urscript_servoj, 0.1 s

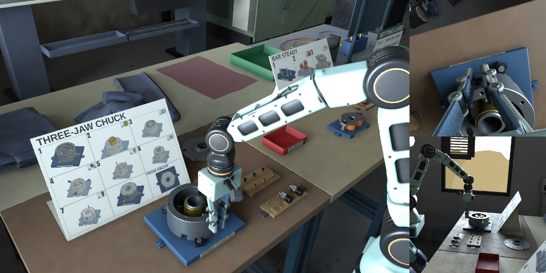R joints -10 16 9 112 -3 52 32, 438 130 88, 0 0 -100, 21 98 0, 15. Torso joints 325. Camera 68 691 805, 50 -67 -55, -79 -61 3
servoj([-0.1706, 0.2797, 0.1550, 1.9567, -0.0490, 0.9099, 0.5571])
rq_move(227)
set_torso([0.325])

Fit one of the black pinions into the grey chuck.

servoj([-0.1653, 0.2941, 0.1518, 1.9360, -0.0504, 0.9161, 0.5494])
